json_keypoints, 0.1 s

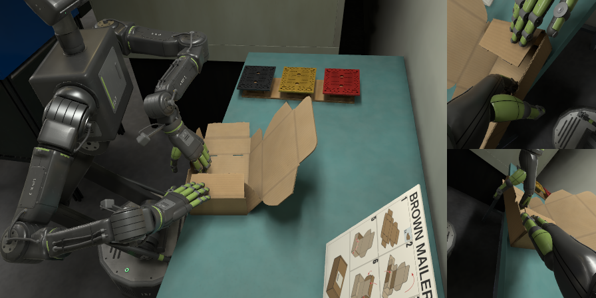R 312 -385 899, 10 17 -98, 50 85 19, 30, tips 56 104 75, 27 144 97, 5 154 101, -18 145 97, -40 123 85. L 308 -189 898, -25 19 -95, -85 42 31, 57, tips 45 -28 123, 21 -102 125, 4 -98 125, -13 -103 122, -29 -102 103. Base. Camera 539 -938 1690, -10 71 -69, 99 4 -11
{"right": {"points": [300.9, -405.1, 1016.9, 299.9, -406.4, 894.3, 324.9, -363.9, 904.0], "thumb": [55.8, 103.7, 74.7], "index": [27.2, 143.8, 96.7], "middle": [4.7, 154.1, 101.4], "ring": [-17.8, 144.9, 97.2], "little": [-39.9, 122.9, 84.9]}, "left": {"points": [337.8, -212.5, 1011.7, 275.3, -172.9, 909.6, 341.1, -205.6, 885.8], "thumb": [45.1, -28.0, 123.4], "index": [21.4, -102.5, 125.2], "middle": [3.8, -98.0, 125.5], "ring": [-12.5, -103.2, 121.9], "little": [-28.9, -101.7, 103.5]}, "base": [0.0, 0.0, 0.000]}

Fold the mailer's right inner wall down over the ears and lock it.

{"right": {"points": [300.5, -402.4, 1012.2, 298.6, -404.4, 889.8, 323.0, -363.5, 898.3], "thumb": [55.8, 103.8, 74.8], "index": [27.1, 143.7, 96.8], "middle": [2.5, 150.2, 105.7], "ring": [-18.3, 145.4, 96.6], "little": [-40.3, 122.9, 84.6]}, "left": {"points": [346.6, -205.7, 1051.4, 276.7, -152.7, 951.0, 367.5, -217.9, 920.3], "thumb": [19.1, 12.0, 123.4], "index": [20.9, -106.0, 123.7], "middle": [3.8, -105.0, 125.5], "ring": [-12.4, -107.2, 121.9], "little": [-28.0, -104.5, 102.1]}, "base": [0.0, -0.1, 0.000]}
